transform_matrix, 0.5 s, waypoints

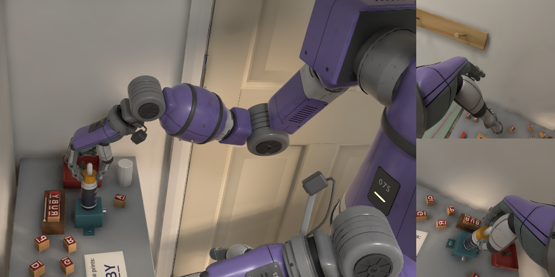R 408 -422 130, 0 0 -100, 88 -47 0, 21, tips 15 28 124, 24 64 125, 6 64 125, -10 41 62. L 442 58 356, 26 -71 -65, -95 -31 -5, 96, tips 15 12 123, 21 -106 124, 4 -106 125, -13 -107 122. Base. Camera 696 442 884, -45 -69 -57, -88 46 14
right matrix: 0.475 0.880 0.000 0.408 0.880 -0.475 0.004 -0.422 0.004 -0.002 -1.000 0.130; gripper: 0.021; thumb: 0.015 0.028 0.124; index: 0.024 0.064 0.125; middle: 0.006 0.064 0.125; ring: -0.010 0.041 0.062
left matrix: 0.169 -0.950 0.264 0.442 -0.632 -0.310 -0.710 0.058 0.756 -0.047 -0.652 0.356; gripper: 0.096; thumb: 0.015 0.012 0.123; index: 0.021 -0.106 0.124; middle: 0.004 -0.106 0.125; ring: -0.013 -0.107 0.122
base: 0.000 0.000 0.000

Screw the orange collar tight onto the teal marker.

right matrix: 1.000 -0.013 -0.003 0.410 -0.013 -1.000 0.000 -0.421 -0.003 0.000 -1.000 0.130; gripper: 0.007; thumb: 0.017 0.050 0.117; index: 0.022 0.052 0.121; middle: 0.006 0.053 0.120; ring: -0.010 0.042 0.058
left matrix: 0.169 -0.950 0.264 0.442 -0.631 -0.309 -0.711 0.058 0.757 -0.047 -0.652 0.356
